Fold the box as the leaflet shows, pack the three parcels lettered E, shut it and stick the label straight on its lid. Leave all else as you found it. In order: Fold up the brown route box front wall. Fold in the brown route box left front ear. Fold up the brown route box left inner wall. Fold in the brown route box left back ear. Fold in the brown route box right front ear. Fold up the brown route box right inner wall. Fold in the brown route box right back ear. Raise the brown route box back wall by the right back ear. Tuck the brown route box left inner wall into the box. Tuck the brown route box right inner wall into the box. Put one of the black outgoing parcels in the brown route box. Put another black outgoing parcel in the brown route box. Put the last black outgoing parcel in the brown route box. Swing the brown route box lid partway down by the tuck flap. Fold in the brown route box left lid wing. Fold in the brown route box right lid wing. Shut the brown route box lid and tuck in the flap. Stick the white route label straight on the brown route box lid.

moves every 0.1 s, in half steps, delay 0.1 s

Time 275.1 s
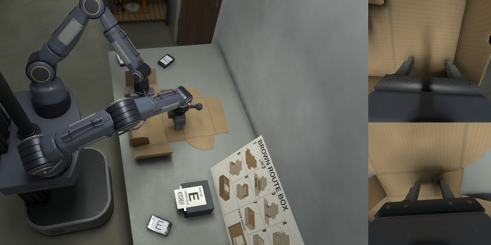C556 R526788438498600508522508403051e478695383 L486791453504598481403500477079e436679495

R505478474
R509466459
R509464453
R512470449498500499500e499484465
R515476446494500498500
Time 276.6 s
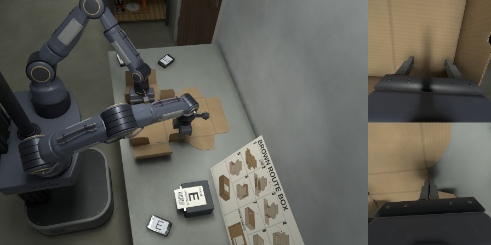C556 R532779417500600500522500402002e476688372 L486791453504598481403500478079e436679495

hold
R501500496498500499505
R499498496499500498500
R485488494501500490500
R470476490503500480500
R454472487504500476500
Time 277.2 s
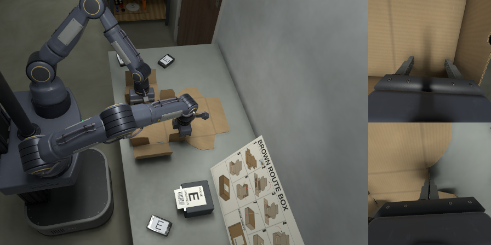C556 R531778417503600501522501403002e475686371 L486791453504598481403500478079e436679495

R449474490504500476500
R447484490504498478500 L494518500
R442490491505498481500
R442500491505498481500
R440508492505496481500
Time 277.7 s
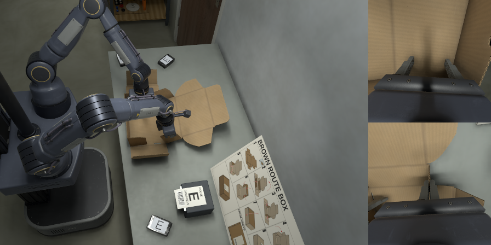C556 R521774413526597505521500402003e461670366 L485791452504598481402500479079e436679495

R438520491503496480505
R442528491503498482500
R450536493504498486500
R462540496503496488500e457498588
R468536497503496490500e444506613
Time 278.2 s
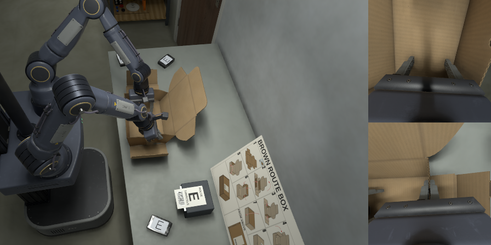C556 R508776411545589510521500402003e447661375 L485791452504598481402500479079e436680495

R480522499e458508584
Re486506536
R496508501499498502500e504502501
Re507502498
R495506503499498502505
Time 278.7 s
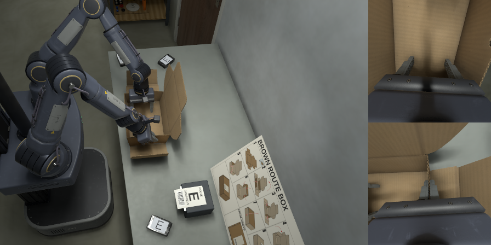C556 R505780410549586511522500402003e438662391 L485791452504598481402500479079e436680495

hold
hold
R485520500
R478528498e453534603
R483524502e463532583
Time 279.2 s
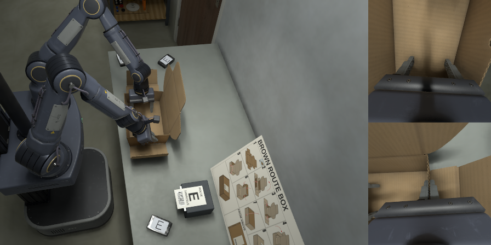C556 R504781410549586511521500402003e436662394 L485791452504598481402500479079e436680495

Re490516530
hold
hold
R497506503
hold
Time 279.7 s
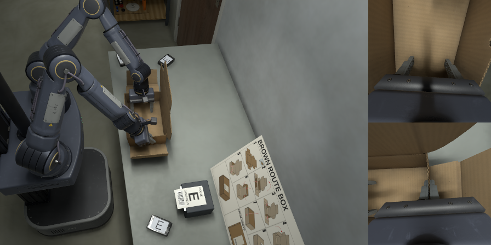C556 R502783409549586511522500402003e431666405 L485791452504598481402500479079e436680495

hold
L496488501499504504500
L496454501499508504500
L501412498499506502500
L500384500500500500460
L500384516501486498460
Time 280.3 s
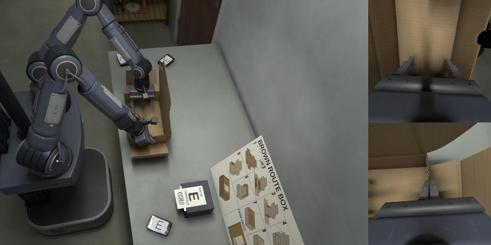C556 R502783410549587511522500402003e431666404 L485782453502598481401498483080e431676496

L500394537499470496460
L504428563498448493460
L507460583498432491471
L506476593499424489500
L505476597499422487500
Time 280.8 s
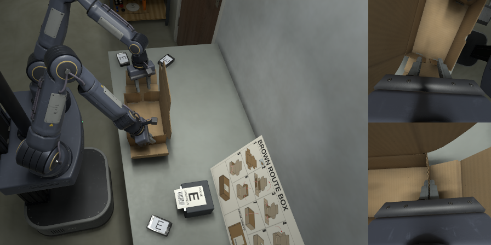C556 R502783410549587511522500402003e431666405 L486759465513598482413503451040e413665496

L505476595499422487500
L505476597499422487500
L500480598501422488500
L497490596501422488500
L491508593499424489500
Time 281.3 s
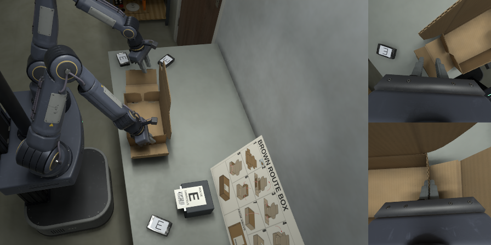C556 R502783410549587511522500402003e431666405 L488753491531595498467509406030e401660494

L488532584499430489500
L491570549500454492500
L498592501499480496500
L508560442494494498500
L515502398488500499540
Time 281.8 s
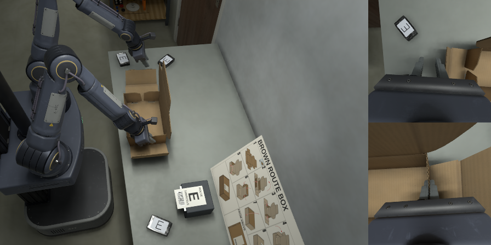C556 R502783410549587511522500402003e431666405 L486766507536592514517508402030e406661494

L516468397484502498540
L512468418482500497540
L512480435480500497540
L511492439480500497540
L511506439480500497538
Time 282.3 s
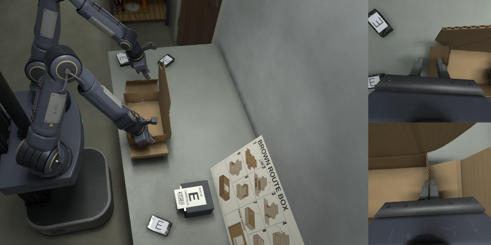C556 R502783410549587511522500402003e431666405 L490763485538593501517494402042e407660491

L508516440481500495500
L507524452485502496500
L504530462488502497490
L503530466
L503528466498500501472
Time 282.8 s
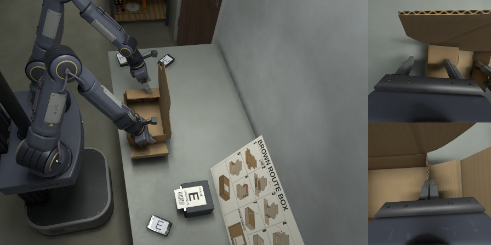C556 R502783410549587511522500403003e431666405 L492767472541590487516479404080e411662492

L504528472
L501532482502500501461
L500534494508500500500
L498538499516500502477
L497544503522500504500
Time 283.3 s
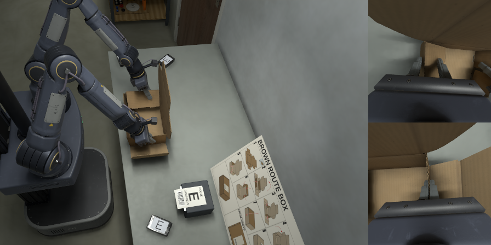C556 R502783410549587511522500402003e431666405 L493775466540591488517480404037e419664487

L498550501525502507490
L496554505523500506500
L494554507517500505490
L494548507509500505490
L493538504503502505490
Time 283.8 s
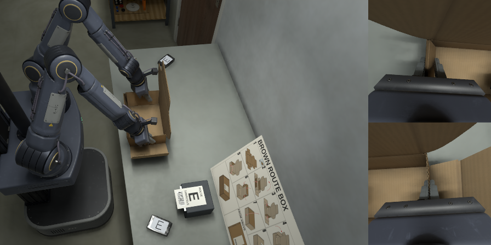C556 R502783410549587511522500403003e431666405 L493783468539592505518498402022e428664469

L495526503501502504490
L494522498501502504491
L494524498
L495530496
L495532495
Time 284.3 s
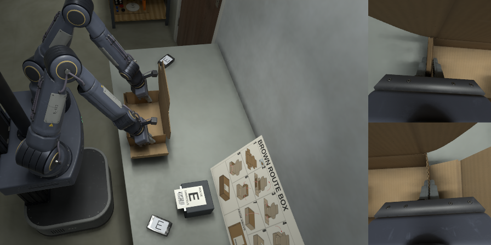C556 R502783410549587511522500403003e431666405 L493786469538592507518500402015e430665467

L497528495
L497532497501502504490
L497534495
L498534493499504502496
hold
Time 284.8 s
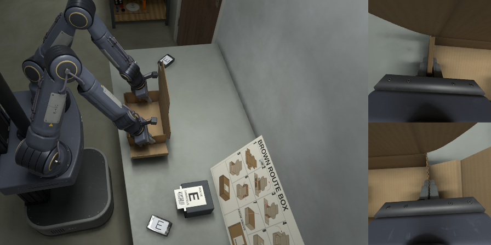C556 R502783410549587511522500403003e432666405 L493788469537592508519501402011e432666466

hold
L498534491
hold
hold
hold
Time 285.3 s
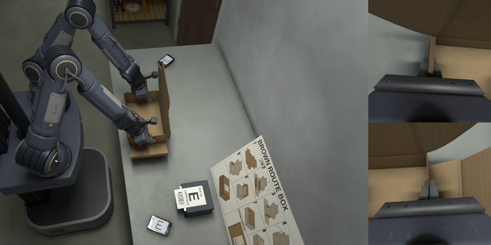C556 R502783410549587511522500403003e432666405 L493788470537593507518500402010e432666467

hold
hold
hold
hold
hold
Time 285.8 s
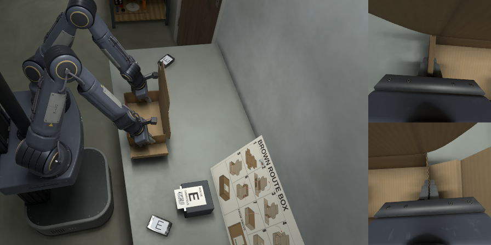C556 R502783410549587511522500403003e431666405 L493789470535593507518501402010e432667467

hold
L498510493499500496500
L493496496
L495494496499500496497
hold
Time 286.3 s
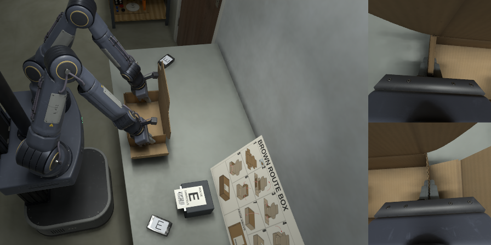C556 R502783410549587511522500403003e431666404 L492789469534594507519500402009e431666468

hold
hold
hold
hold
L501502498
L501508498
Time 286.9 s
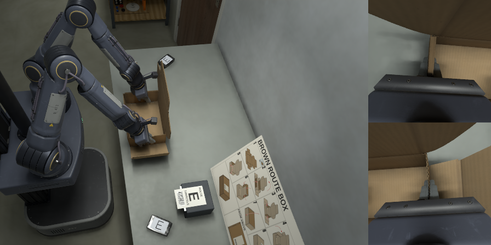C556 R502783410549587511522500403003e431666405 L492788469535594507520500402009e431666467

L501514498
L501518498502502494504
L501520498
L501522498
L500526500
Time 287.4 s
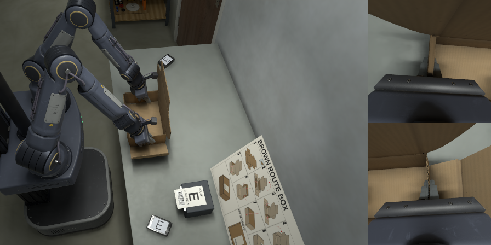C556 R502783410548587511522500403003e432666405 L492789469535593507519500402012e432666467

L500526500
hold
L499526502
hold
L499524502502500494503
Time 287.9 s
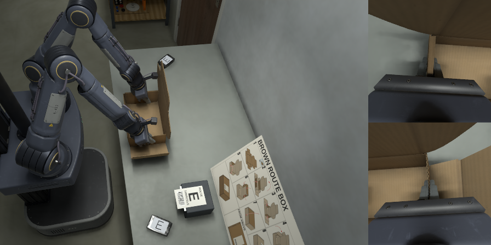C556 R502783410548587511522500403003e432666405 L492789469535594506519499402013e432667468

hold
L499524502504500495497
hold
hold
hold
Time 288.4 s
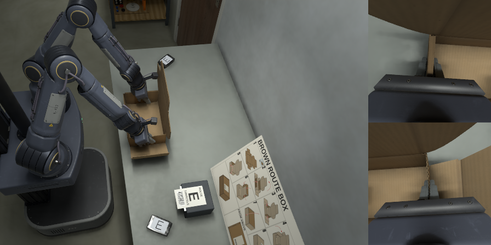C556 R502783410549587511522500403003e432666405 L492789469534594506518500402016e432667468

hold
hold
L499508502
L499494502502500494494
L500492500
hold
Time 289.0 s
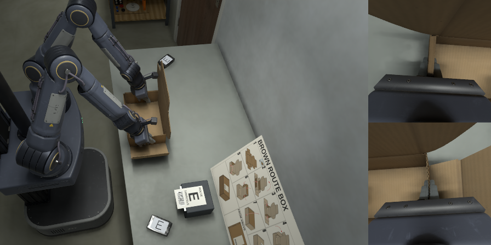C556 R502783410548587511522500403003e431666404 L491789469534594507519500402009e432666468

L501500498
L501506498
L501512498
L501516498502502494510
L500516500
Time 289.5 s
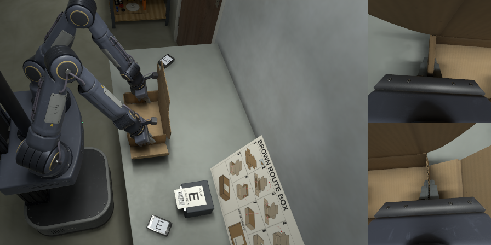C556 R502783410548587511522500403003e431666405 L492789469534594507519500402009e432666468

L500518500
L500522500
L500524500
L499524502502500494491
L499524502
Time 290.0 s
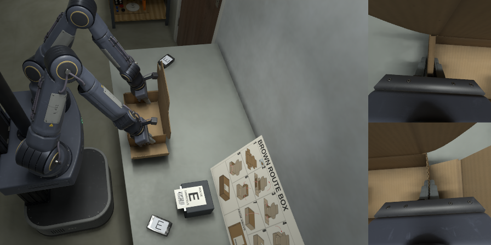C556 R502783410548587511522500403003e432666405 L492789469535594506518500402019e432667468

hold
hold
hold
hold
hold
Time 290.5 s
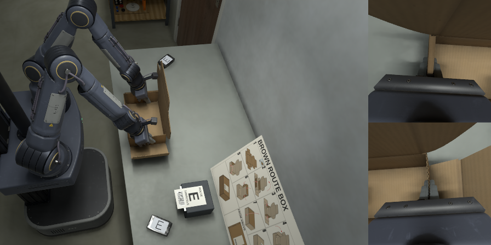C556 R502783410549587511522500403003e432666405 L492789469535594507518500402011e432667468

hold
hold
hold
R500500500500500500513 L499514502
R498498499e505496491 L499506502
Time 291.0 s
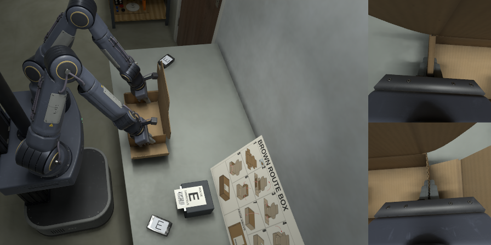C556 R502783410549587511522500403003e432666405 L492789469535594507518500402011e432667467

R498482499e528468427 L500504500
R498458499e551450352
R501440498e541456341
R503434497501500498514e518472374
R504428486
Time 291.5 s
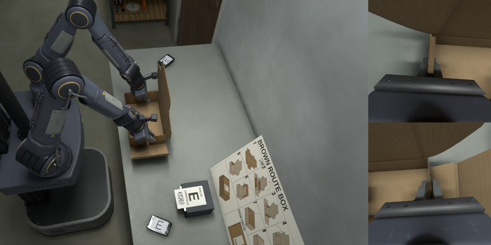C556 R502776410549587511522500402016e438659381 L492789469535593507519500402011e432666467

R507412467497500503500
R513420435494502507500
R520440410492502508500
R525458395491502510500
R526470391491504510500
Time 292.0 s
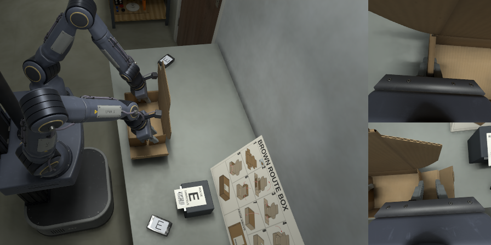C556 R505757397546589507521497402030e434655353 L492789469536593507518500402011e432666466

R523496392491504510500
R518526403490502508500
R511566439493502504500
R500592485
R488566544503500503500
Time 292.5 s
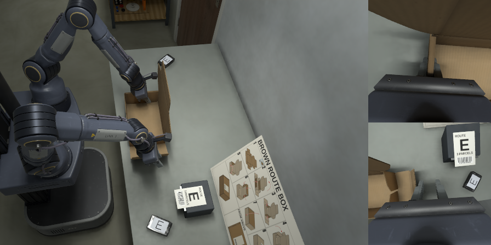C556 R510760372539592500519492402030e434656345 L492789469536593507518500402010e432666466

R479506594512500503540
R478472604518500503540
R482468582520500503540
R487476563520500503540
R488486561520500503540
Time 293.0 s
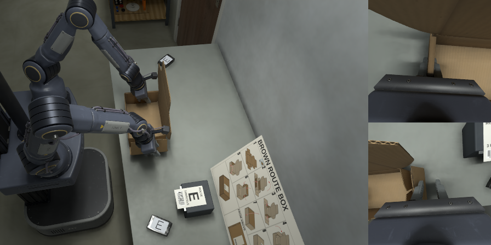C556 R507764390536593509519502402038e439657351 L492789469536593507518500402010e432666466

R487502563520500503528
R488514561520500503500
R489524549518500503500
R491530535512500501490
R492530531506500502500
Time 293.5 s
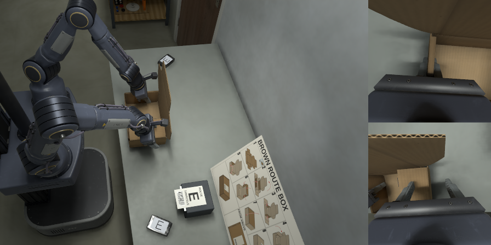C556 R504765405534591525518520404080e442658353 L492789469536593507518500402010e432666466

R491528535502498501472
R492528529
R493532519500500500460
R496536507494500500467
R498538499486500498469
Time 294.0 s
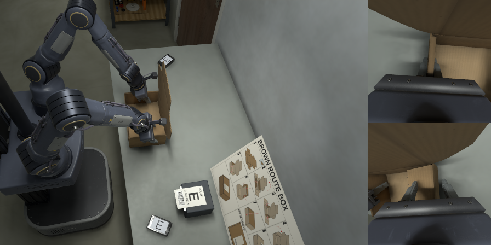C556 R503773413533590528518523404054e447660361 L492789469536593507518500402010e432666466

R500540494478500496500
R497546495474498495490
R500544494476500496500
R500548494482500497494
R500538494490500499500
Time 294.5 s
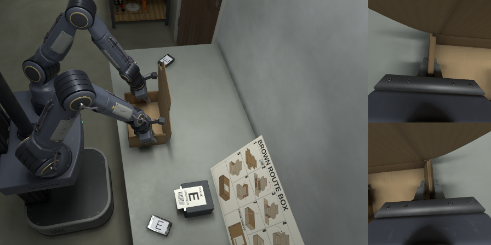C556 R503782411536592512519505402020e447662380 L492789469536593507519500402010e432666466

R499528496496500501489
R499516496
hold
R498516501
R498522501
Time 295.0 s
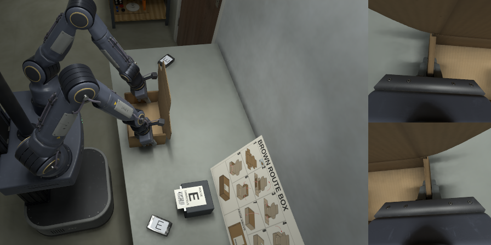C556 R503787410537593507519500402009e447665386 L492789469536593507519500402010e432666466

R498526501
R497526503500500500504
R497526503
R497526503
R498528501
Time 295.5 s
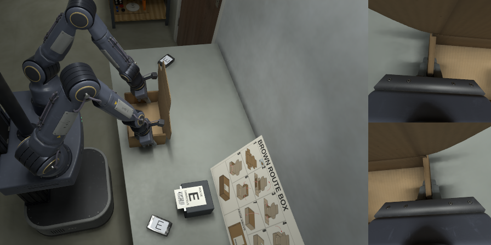C556 R503788410537593507519500402013e448666388 L492789469536593507519500402010e432666466

R499532502501502498500
R500532500499502496497
hold
R502530501500502494500
hold
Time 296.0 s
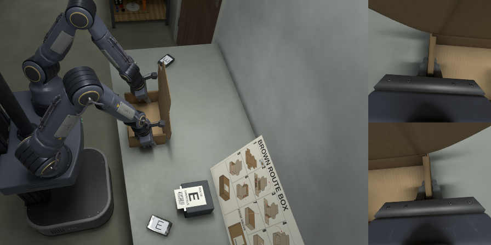C556 R503789410534594508520501402013e451666385 L492789469536593507519500402010e432666466

hold
R502530501500502494497
hold
hold
R501510498
R499494498500500492494
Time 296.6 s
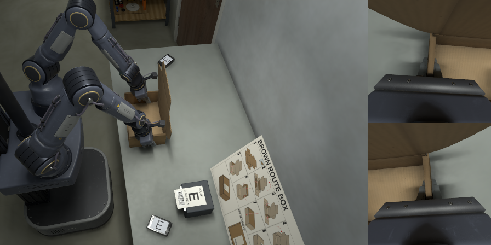C556 R502789410534594507519501402011e451666385 L492789469536593507519500402010e432666466

R499490498
R502492501
R503500503
R503506503
R501510502
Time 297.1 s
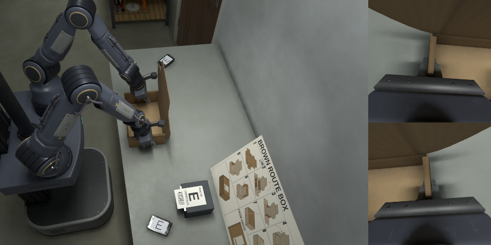C556 R502789410535594506519500402009e449666386 L492789469536593507518500402010e432666466

R502514501502500492510
R502516501
R502518501
R502524501
R502530499
